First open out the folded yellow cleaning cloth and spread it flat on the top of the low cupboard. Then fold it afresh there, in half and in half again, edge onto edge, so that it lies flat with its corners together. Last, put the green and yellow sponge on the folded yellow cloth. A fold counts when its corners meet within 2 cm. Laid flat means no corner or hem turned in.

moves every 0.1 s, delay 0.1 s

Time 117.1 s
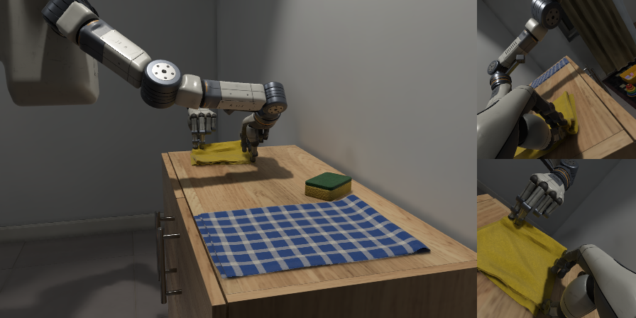C515 R508572539494597523477476594041t515519625i524575625m507575625r490540566l479539559e459521484 L473570553511590457478544587000t514461625i524450626m506448626r489457556l478459551e414524636

R500502499500500500500 L499498502t501519499i500477500m500478499l501503506
Lt501523500i500479500m500478500l501502507
L500499501t500516500i499485499m500487500r500500502
L500498502i500494499r500500502
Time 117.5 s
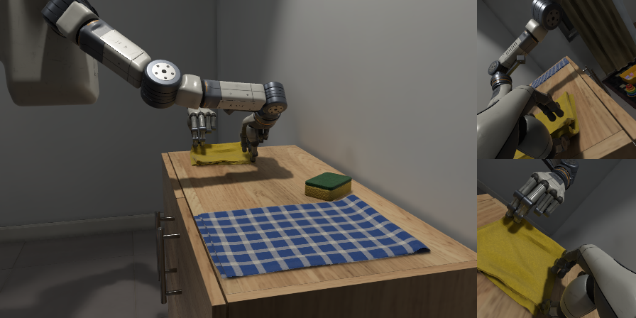C515 R508572539494597523476476594041t515519625i524575625m507575625r490540566l479539559e459521484 L473570554511590457478544587040t515480624i524427626m506425625r490459562l479461558e414524637

L500491502t500501500i500498500
L500485502r500500502
L500483503501500500500r500500502e504487508
L501485503503500501500
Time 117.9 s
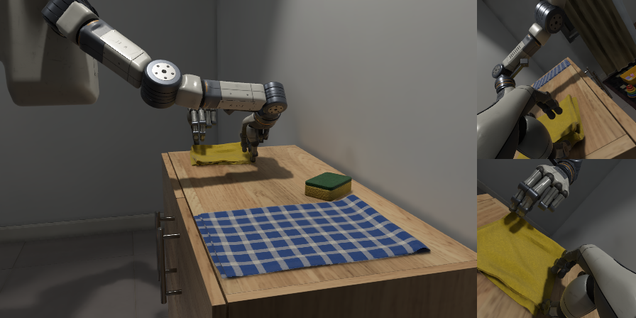C515 R508572539494597523476476594041t515519625i524575625m507575625r490540566l479539559e459521484 L473564555511590457478544587042t515482624i524425626m506425625r490459564l479461559e415521639

Rt500496500 L502489503508500502500r500500502
L503493503512500504500
L504494503514500504500
L504495503514500503500
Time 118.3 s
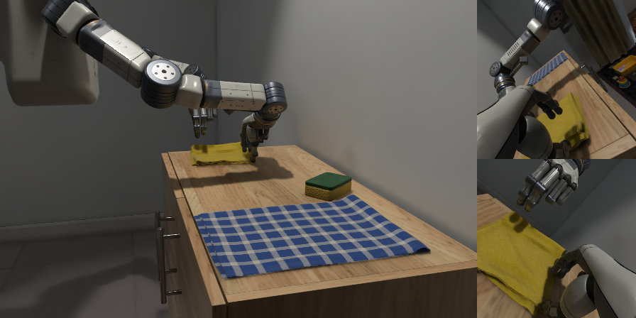C515 R508572539494597523476476594042t515518624i524575625m507575625r490540566l479539559e459521484 L474560557507596472476529593042t515482624i524425626m506425625r490460566l479461559e421512640

L503497502509500502500
hold
hold
hold
L502501500501493501500t500512500i500488499m500488500
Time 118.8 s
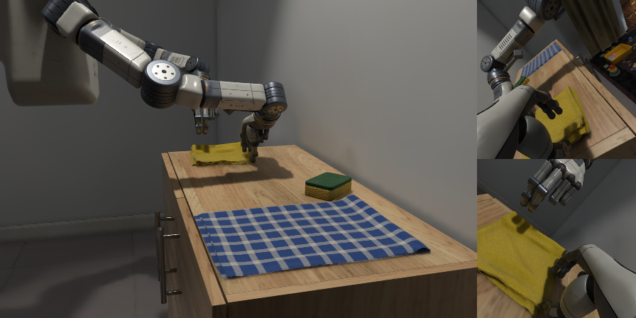C515 R508572539494597523476476594042t515518624i524575625m507575625r490540566l479539559e459521484 L474560558505598480476521595042t515482624i524425626m506425625r490459566l479461559e424509640

L504502500502485502500t500517500i500483499m500483500
L504501499501482502500i500485500
L504501499501482502500i500493500
L505501500502482502500
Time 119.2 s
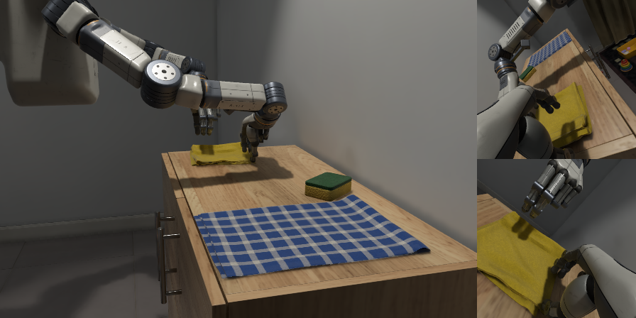C515 R508572539494597523476476594042t515518624i524575625m507575625r490540566l479539559e459521484 L476560557507598482456519588073t515497624i524408625m507409625r490459566l479461559e423508641

L505501500502482502500
L505501499501482502500
L504501499501482503500e500508496
L505501500501482502500e501508494
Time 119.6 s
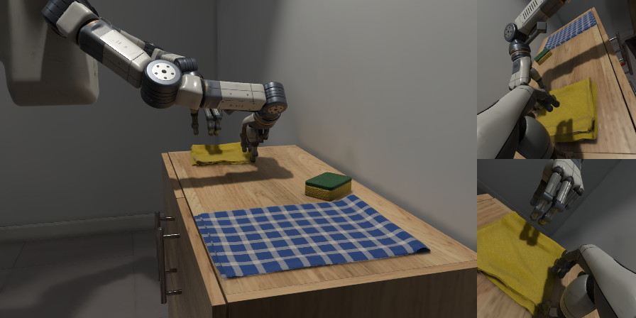C515 R508572539494597523476476594042t515518624i524575625m507575625r490540566l479539559e459521484 L477561557507599486437516576076t515499624i524408625m507408625r490459566l479461559e423510640

Rt500497500 L505501500502482502500
L505501500502482502500
L505501500501482502500
L504501499501482502500
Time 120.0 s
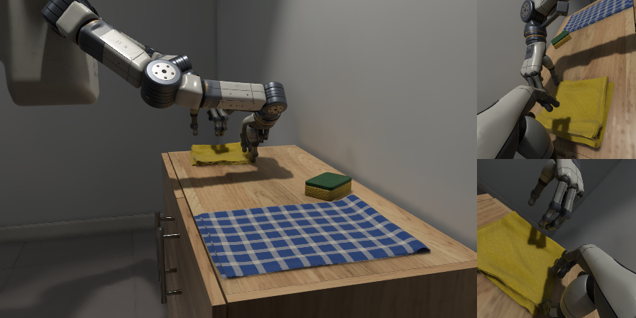C515 R508572539494597523476476594042t515518624i524575625m507575625r490540566l479539559e459521485 L480561557507599490417511554076t515499624i524408625m507408625r490459566l479461559e424516636

L504500499501482502500
L504501500502482502500
L505501500502482502500
L504501500501482502500
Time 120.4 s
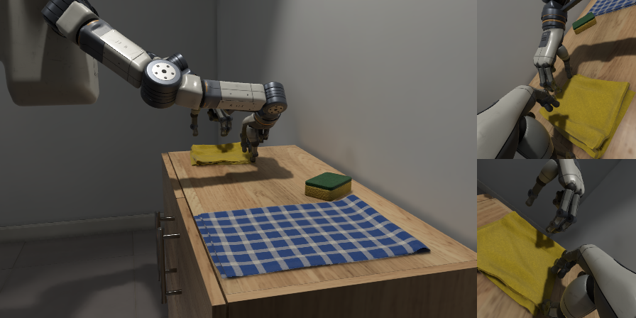C515 R508572539494597523476476594042t515518624i524575625m507575625r490540566l479539559e459521485 L481561557506600494405508530076t515499624i524408625m507408625r490459566l479461559e426520630

L504501499501482503500
L505501499502483503500
L505502499502483502500
Rt500498500 L503502499502483502500
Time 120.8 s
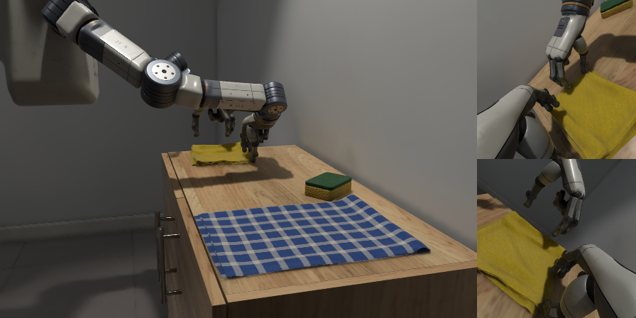C515 R508572539494597523476476594042t515518624i524575625m507575625r490540566l479539559e459521485 L483562557504600497400504503076t515499624i524408625m507408625r490459566l479461559e429523622

L503502500502483502500e509502482
L504504500501485502500
L504506499501488502500
L502510500501493501500
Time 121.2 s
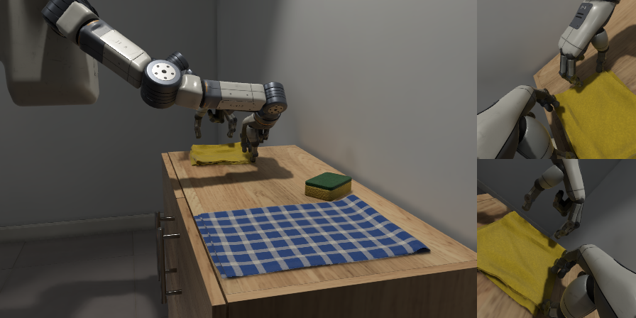C515 R508572539494597523476476594042t515518624i524575625m507575625r490540566l479539559e459521484 L484563557502600499402502481076t515499624i524408625m507408625r490459566l479461559e432524616

Rt501498501 L500512501
L499513503
L499511504
L499510504
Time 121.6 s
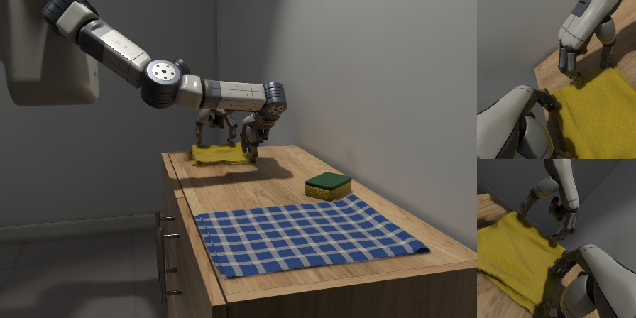C515 R508572539494597523476476594041t515518624i524575625m507575625r490540566l479539559e459521484 L484568558501600500403501475076t515499624i524408625m507408625r490459566l479461559e430526615

R499502499 L499509503
L500509503
Rt500498500 L500508502
hold
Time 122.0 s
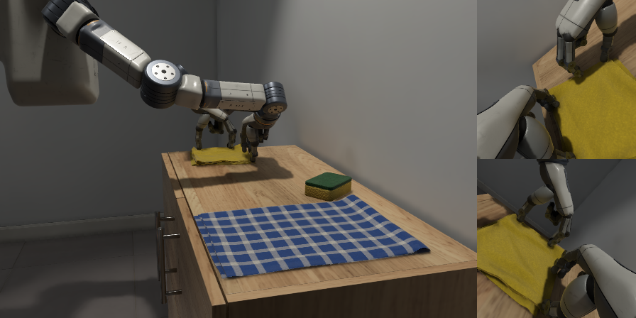C515 R508572539494597523476476594041t515518625i524575625m507575625r490540566l479539559e459521484 L484571559501600500403501475076t515499624i524408625m507408625r490459566l479461559e429527615

hold
hold
hold
L500502500
hold
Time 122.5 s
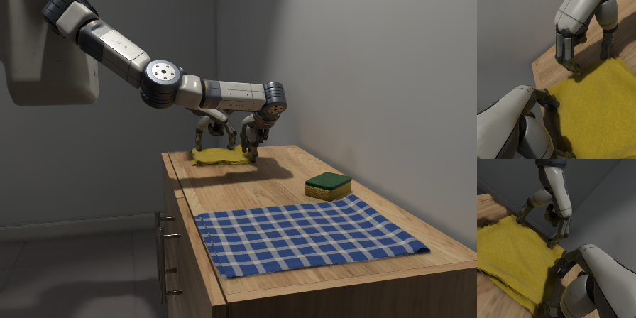C515 R508572539494597523476476594041t515519624i524575625m507575625r490540566l479539559e459521484 L484573559501600500403501475075t515498624i524408625m507408625r490459566l479461559e429528616

L500503500
L500503500
Rt501498500
Lt500500501
hold
Lm500500501
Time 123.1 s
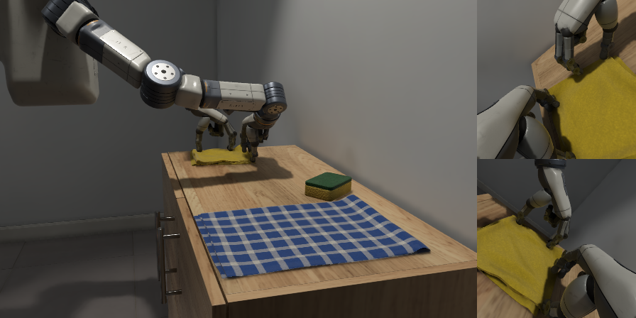C515 R508572539494597523476476594041t515519624i524575625m507575625r490540566l479539559e459521484 L484573559502600500403501476075t515498624i524409625m506408625r490459566l479461559e429528616

Rt502497501 L500501501i500499500
L500492500
L502482500t500499500i500503501m500502500
L511481501t500493500i500507500m500505499r500500497l500500498e509489501
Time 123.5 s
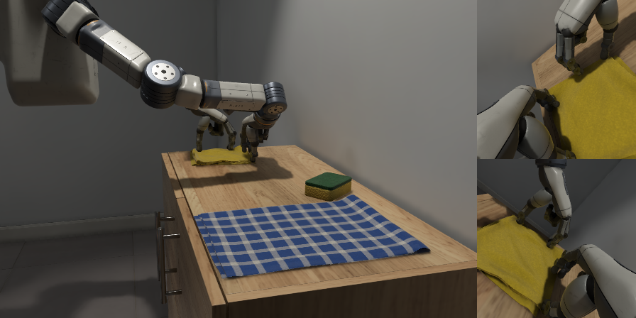C515 R508572539494597523476476594041t515518624i524575625m507575625r490540566l479539559e459521484 L484572559501600500403501475075t515498625i524408625m507408626r490459566l479461559e429527616

L517488503t500487500i499509500m500508499l501500497
Rt501498500 L513494503t500487500i499507500m500507499
Lt500506499i500494500m500496500r500500502l500500502
Ll500500502
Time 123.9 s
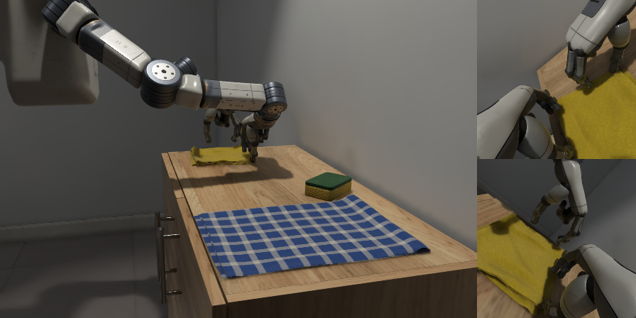C515 R508572539494597523476476594042t515518625i524575625m507575625r490540566l479539559e459521484 L489566560501600500403501475055t515486625i523417626m506416625r491460563l479461557e432524615

hold
Ll500500501
Lt500506500i500495500m500495500
L498500499t500515499i500489500m500485500
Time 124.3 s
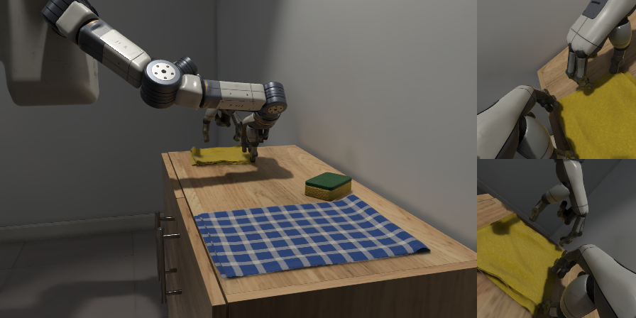C515 R508572539494597523476476594042t515518624i524575625m507575625r490540566l479539559e459521484 L489566560501600500403501475074t515498624i524409625m507409625r491460566l479461559e432524615

L495500498
L493500498i500491499
Rt500498500 L492501498
L493502498
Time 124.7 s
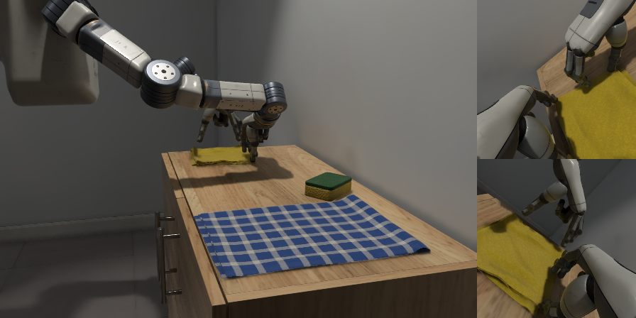C515 R508572539494597523476476594041t515518624i524575625m507575625r490540566l479539559e459521484 L487566559501600500403501475096t515512623i524396625m507394625r491459566l479461559e431525616

L494503498
L496507499
L498511501
L499512502
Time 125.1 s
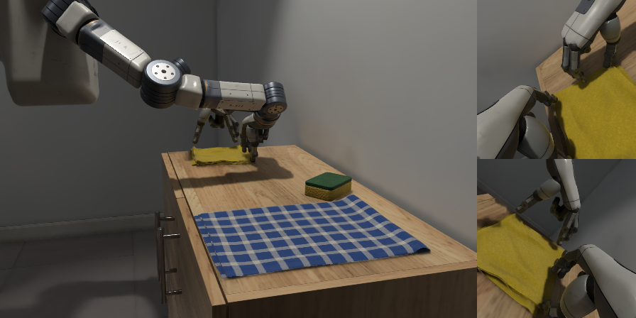C515 R508572539494597523476476594042t515518624i524575625m507575625r490540566l479539559e459521484 L485567559501600500403501475096t515512623i524396625m507394625r491459566l479461559e431526615

L499511502
L500511502
L500510502
L500506501
